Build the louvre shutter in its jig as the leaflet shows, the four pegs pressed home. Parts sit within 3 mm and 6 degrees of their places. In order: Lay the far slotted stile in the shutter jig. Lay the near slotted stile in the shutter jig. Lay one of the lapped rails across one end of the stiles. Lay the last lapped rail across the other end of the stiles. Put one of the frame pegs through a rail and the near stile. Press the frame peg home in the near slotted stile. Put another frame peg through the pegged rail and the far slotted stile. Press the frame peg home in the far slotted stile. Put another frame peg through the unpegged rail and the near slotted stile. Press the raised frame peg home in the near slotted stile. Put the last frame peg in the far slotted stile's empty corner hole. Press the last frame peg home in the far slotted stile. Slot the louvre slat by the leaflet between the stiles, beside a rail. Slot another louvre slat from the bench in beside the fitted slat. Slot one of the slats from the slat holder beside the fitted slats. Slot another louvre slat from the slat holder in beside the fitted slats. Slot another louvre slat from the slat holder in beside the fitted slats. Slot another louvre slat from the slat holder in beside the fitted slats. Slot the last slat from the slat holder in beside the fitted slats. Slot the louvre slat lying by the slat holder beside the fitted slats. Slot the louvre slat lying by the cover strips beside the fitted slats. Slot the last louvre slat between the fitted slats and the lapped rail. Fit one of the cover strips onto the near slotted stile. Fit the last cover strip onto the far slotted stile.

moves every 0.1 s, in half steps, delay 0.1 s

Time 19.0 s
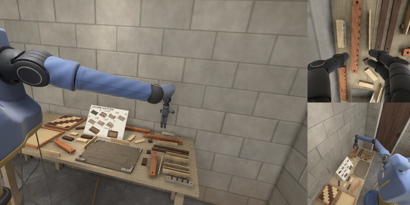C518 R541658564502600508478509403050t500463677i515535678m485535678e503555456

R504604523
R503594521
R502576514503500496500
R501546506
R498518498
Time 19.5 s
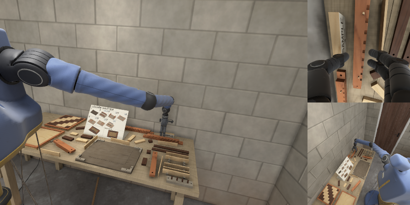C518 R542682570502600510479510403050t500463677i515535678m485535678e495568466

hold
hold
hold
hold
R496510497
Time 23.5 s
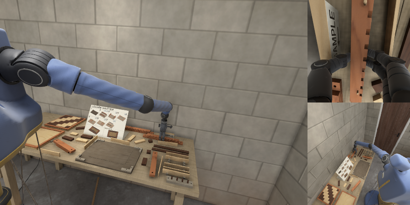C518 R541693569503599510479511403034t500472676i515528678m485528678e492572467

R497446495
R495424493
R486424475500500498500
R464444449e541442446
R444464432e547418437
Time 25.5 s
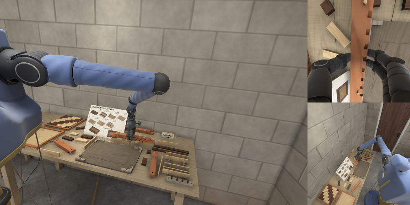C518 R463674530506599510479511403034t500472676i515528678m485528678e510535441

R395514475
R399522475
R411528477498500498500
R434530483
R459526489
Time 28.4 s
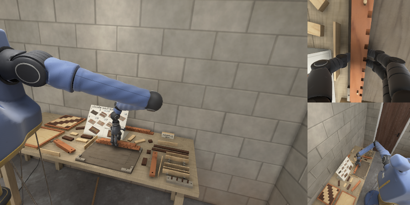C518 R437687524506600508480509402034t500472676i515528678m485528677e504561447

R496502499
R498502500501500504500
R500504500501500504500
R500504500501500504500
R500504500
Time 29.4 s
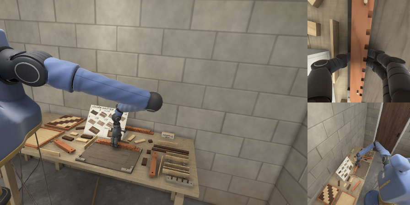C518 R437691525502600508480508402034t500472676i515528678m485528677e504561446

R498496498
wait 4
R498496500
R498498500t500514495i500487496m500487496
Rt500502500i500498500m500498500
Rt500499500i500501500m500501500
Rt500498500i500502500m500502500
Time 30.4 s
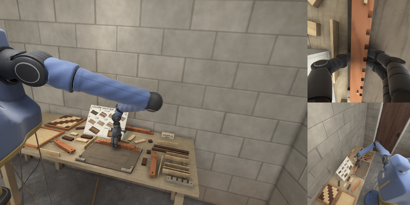C518 R437690525502600508480508402036t500471676i515529678m485529678e504561446

Rt500497500i500503500m500503500
Rt500496500i500503500m500503500
Ri500503500m500503500
hold
Rt500498500
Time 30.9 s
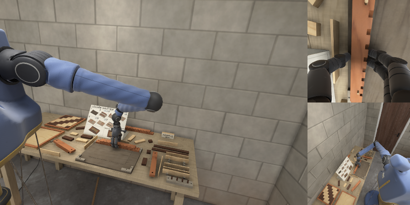C518 R437691525502600508480508402045t500466676i515534678m485534678e504561446

hold
hold
Rt500499500
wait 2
R498480498m500501500
R498464498t500496500i500505500m500505500
R496450497t500487500i500513500m500513500
R486448498498500502500t500479500i500521500m500520500
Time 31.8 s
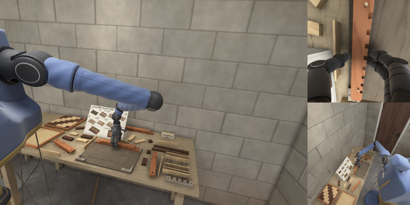C518 R437686525502600508480508402052t500462676i515536678m485536678e505557446

R454454498496496501500t500475500i500525500m500525500
R417462499494492501500t500473500i500527500m500527500
R395472499494490501500t500481500i500522500m500523500
R392478501494490499500t500485500
R407486499496492499500
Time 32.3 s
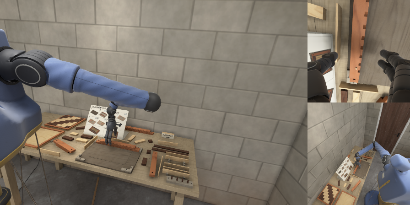C518 R420676525500600505485505401122t500428677i515572679m485572679e499570455

R423492498496494499500t500496500e466540547
R436494496496494499500t500500499e473510552
R436494498496494499500t500501500e476494561
R434496497496494499500e475490563
R429496499496492501500e471490564
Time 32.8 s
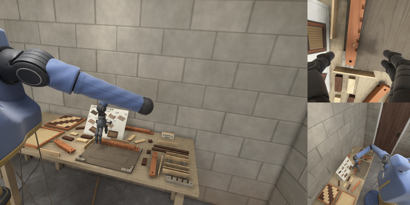C518 R401675525500600502491502400130t500423676i515575679m485576678e490574470

R448494496498492502500e482478548
R502490488498492500500e514446514
R559486483498490500500e544416477
R595488491500492502500e559408447
R605492501500494502500
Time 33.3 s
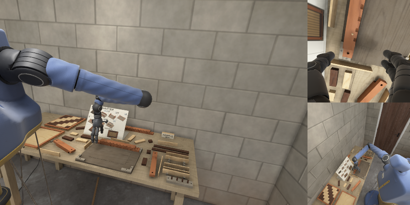C518 R401673523500600500500500400130t500423677i515575679m485576678e494560472

R610494512
R606494521502496500500
R603496527502496500500
R601498529502496500500
R602500533502496500500
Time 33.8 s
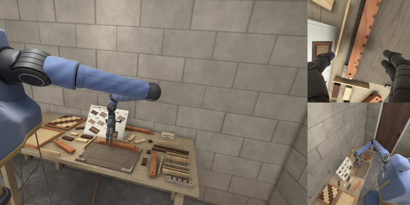C518 R429673528500600500504500400130t500423677i515575679m485576678e503547458

R601500539
R596502544502496498500
R593504550
R589506553502496498500
R586506559502496500500
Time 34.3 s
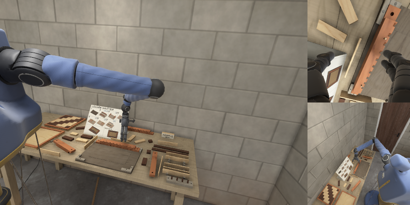C518 R456675540499600501507501400130t500423677i515575679m485576678e505543455

R578508566504496499500
R571510574504496499500
R561512583e476532549
R550514589502496498500e468538562
R537516595e460542568
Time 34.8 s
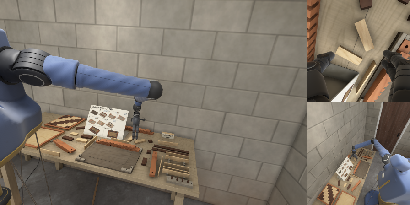C518 R476678560498600502511502401130t500423677i515575679m485576678e501549464

R522520599502496498500
R506520602503496496500
R492518596505496497500
R485514579
R485508552
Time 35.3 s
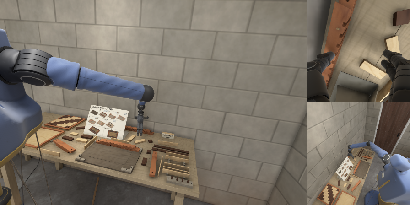C518 R480685586498600503514503401130t500423677i515575679m485576678e488560483

R488500526
hold
hold
hold
hold
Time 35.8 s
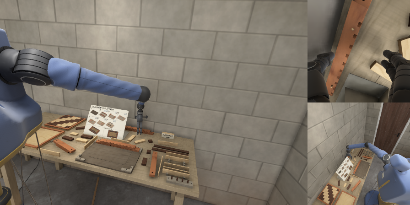C518 R478685592499600504514504401130t500423677i515575679m485576678e485561486

R496498499500498500500
R498500502
R499502504
R499504504
R499504504502500498500
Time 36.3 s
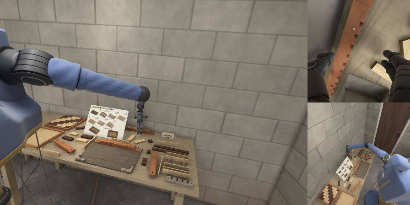C518 R478687593499600504515504401130t500423677i515575679m485576678e484562487

R500502502
R500504502
R498506500
R496506499
R498506498
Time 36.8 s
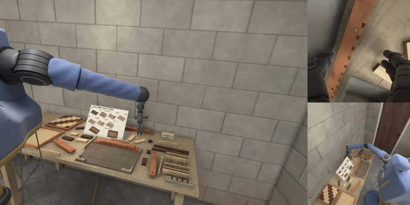C518 R479689594500600505515505401130t500423677i515575679m485576678e483563488

R498506498
R498506498
R496506497
R498506498
R498504498
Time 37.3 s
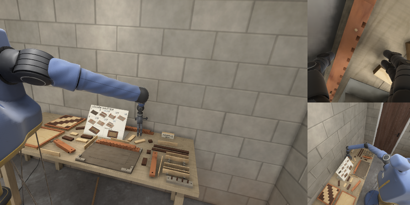C518 R479692594500600505515505401130t500423677i515575679m485576678e482564488

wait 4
R498496498t500501500m500499500
Rt500503500i500499500
R496496497t500501500i500501500m500500499
Rt500503500i500498500m500498500
Rt500510501i500492501m500492501
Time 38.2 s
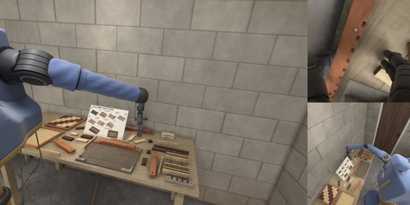C518 R478692594500600505515505401128t500425677i515575679m485575678e482564489

Rt500499500i500501500m500499500
Rt500504501i500498501m500496501
Rt500509501i500495501m500493501
R496496497t500520501i500485501m500485501
Rt500520501i500485501m500485501
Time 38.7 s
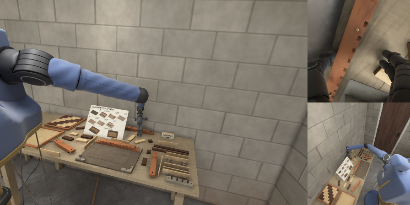C518 R478692594500600505515505401114t500432678i515569680m485567679e482564489

Rt500514500i500489500m500489500
Rt500487498i500507498m500509498
Rt500481497
R496494497i500510498
Rt500495499
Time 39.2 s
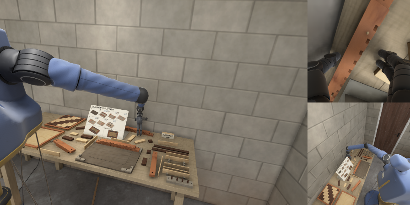C518 R478692594500600505515505401112t500431677i515565679m485565678e482564488

Rt500501501m500502500
Rt500502501
hold
Rt500503500i500498500m500498500
Rt500504500i500497500m500497500
R496496497t500501500i500499500m500499500
Rt500503500i500497500m500497500
Rt500499500i500499500m500499500
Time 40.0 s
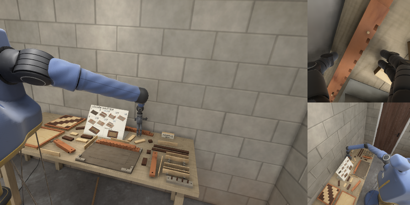C518 R478692594500600505515505401110t500433677i515565678m485565678e482564489

Rt500501500i500498500m500498500
R496496497t500508501i500492501m500492501
Rt500501500i500499500m500499500
Rt500506500i500495500m500495500
R496496497500504500500t500501500i500500499m500499500
R492496497500508500500t500504500i500495500m500495500
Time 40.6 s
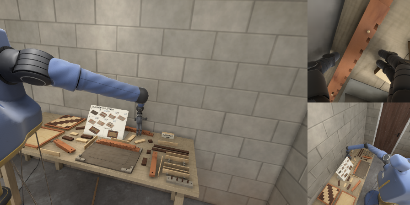C518 R477692594500600505514505401099t500438677i515560678m485560678e482565489

R490496496500510500500t500498499i500499500m500499500
R490496496502510500500t500502500i500497501m500498500
R492496497504510501500t500510500i500491500m500492500
R492496497504510501500t500504500i500496500m500496500
R492496497502510500500t500503500i500497500m500496500
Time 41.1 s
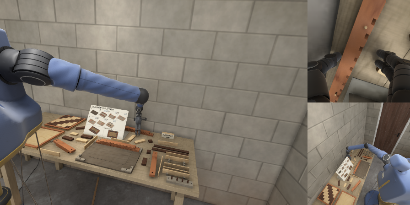C518 R476692594500600507505507400086t500444677i515553678m485554678e483565487

R490498498502510500500i500497500m500497500
R490498498502510500500t500511499i500490499m500490499
R492498497502510498500t500521497i500482498m500483498
R492498497502510498500t500524497i500482498m500482498
R492496497504510501500t500497501i500501501m500501501
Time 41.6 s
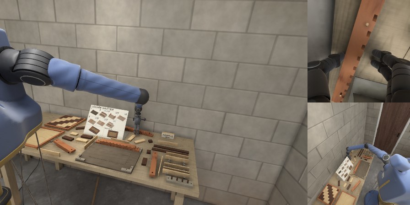C518 R474693594501600508496508400056t500460675i515538677m485539677e484566486

R492496499504510501500t500492502
R494496499502510500500t500495501i500504501m500503501
R493498503502510500500t500501500i500502500m500501500
R495498503502510498500i500498500m500498500
R495498503502510498500t500501500m500499500
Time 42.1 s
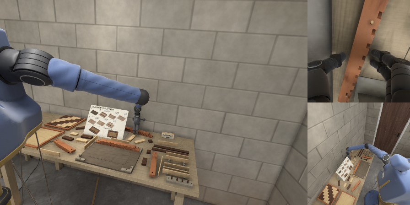C518 R473693595502599510486510401064t500455677i515542678m485542678e484566485

R495498503504510501500t500506499i500495499m500495499
R495498503502508500500t500505500i500496500m500496500
R495496503502510500500t500508499i500494499m500494499
R493494505500510500500t500500501i500500501m500500501
R495494505500510498500t500503500i500498500m500498500
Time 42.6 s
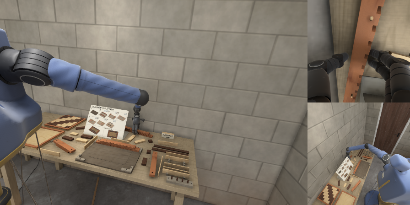C518 R472693596503599511478512403052t500462676i515537677m485537677e483567486

R497494506t500511498i500492499m500492499
R501496504t500505500i500495500m500495500
R502494502500502500500t500503500i500501500m500496500
R499494504t500500501i500499500m500500501
Rt500507498i500494499m500495499
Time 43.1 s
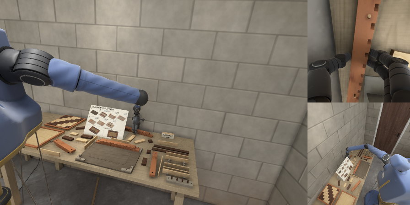C518 R472693598503599511474512404044t500468676i515536678m485533678e482568487

Rt500514496i500488497m500490497
Rt500513496i500488497m500489497
Rt500517494i500485496m500486496
Rt500523490i500480494m500481494
hold
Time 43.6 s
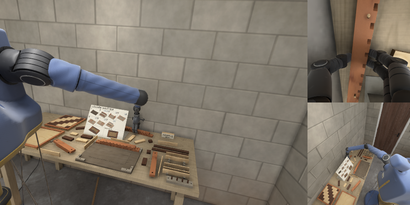C518 R472693598503599511474512404035t500473675i515532677m485529677e482568487

Rt500525490i500477494m500479494
hold
hold
Ri500477493
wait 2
R501482496
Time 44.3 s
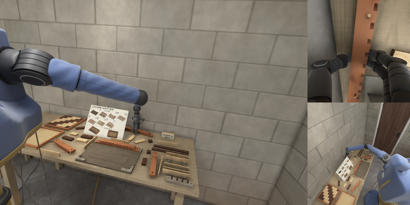C518 R472693598503599511474511404034t500474674i515531678m485529677e482568487

R503464492
R515450480500508500500
R529446462498518502500
R542446442498526502500
R553448426498532502500
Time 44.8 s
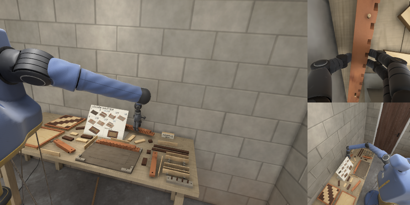C518 R478683591505599510464511407034t500474674i515531678m485529678e489562480

R547456425498536502500
R531468432498538502500
R519480436500538502500
R516484430500538502500
R512486425500538502500
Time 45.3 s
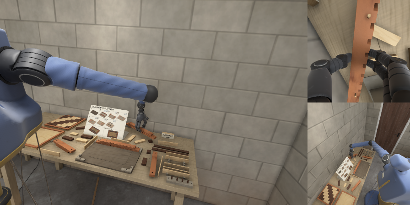C518 R487676573507599507435510425034t500474674i515531678m485529678e499553465

R509486422500538500500
R505486422500540500500
R498488425498540502500
R492490428498538502500
R486492427500538502500
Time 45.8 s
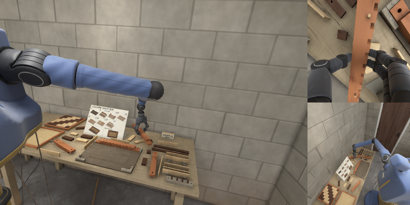C518 R488674553509600504412510453034t500474674i515531678m485529678e505544453

R482492426500538502500
R478492423500538502500
R474492425500538500500
R474492427500538500500
R472494426498538502500
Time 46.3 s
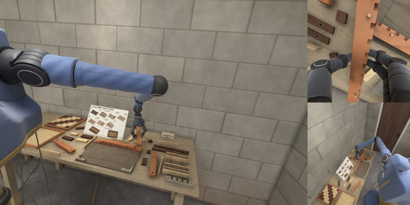C518 R482674534510599502401510487034t500474674i515531678m485529678e509535444

R469494430500538502500
R465494431500538502500
R462494435500538502500
R462494437498538502500
R461496439500538500500
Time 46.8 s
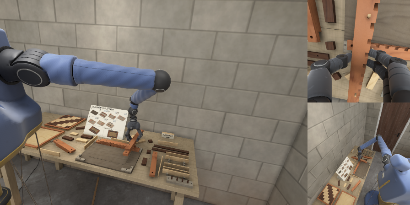C518 R473673516509600498403510522034t500474674i515531678m485529678e511528439

R457496442500538500500
R455494442500538502500t500524491m500478492
R454494444500538502500
R454496444500540500500
R454498446498538500500
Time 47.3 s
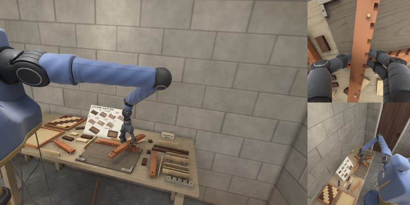C518 R462673502508600495417509555034t500474675i515531678m485529677e511525437

R454498450498538502500
R451498451500538502500
R449498451500538500500
R449498455500538500500
R448498457500538500500
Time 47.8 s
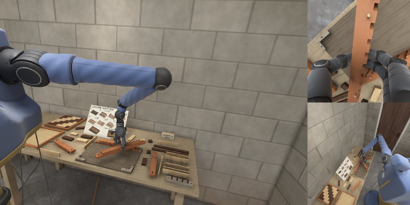C518 R450674489505600492441510580034t500473675i515531678m485529677e511526437

R448500457500538500500
R448500459500538500500
R451502464500538502500
R453502466500538502500
R454506470498538500500
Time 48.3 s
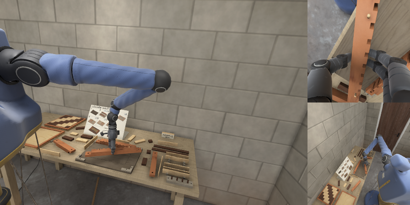C518 R437675479502600491473510596034t500473675i515531678m485529677e511530439

R454512472498538498500
R455522476500538498500
R455528478501536496500
R460526483499532496500
R471518489499526496500e491532517
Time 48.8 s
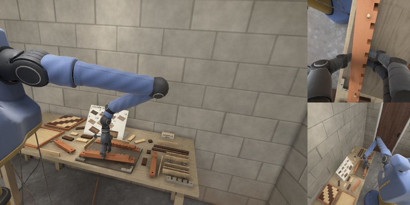C518 R425682474501599489507511599034t500473675i515531678m485529677e509542443

R485508495500514498500e494510511
R492502499
R496496497500500500500
R499494496
hold
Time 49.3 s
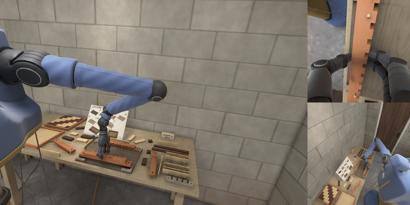C518 R424684473501599489513511599034t500473675i515531678m485529677e508544445

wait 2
R496500497500500498500
R496504497
R496506497501500496500
R494506497
R492504499502500498500
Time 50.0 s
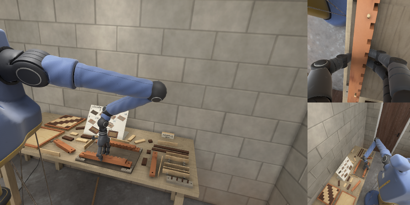C518 R423686473503599489513510599034t500473675i515531678m485529677e508546446

R492502499
R494504497502500502500
R497506495501500504500
R497506495501500504500
R497504493t500524491i500476492
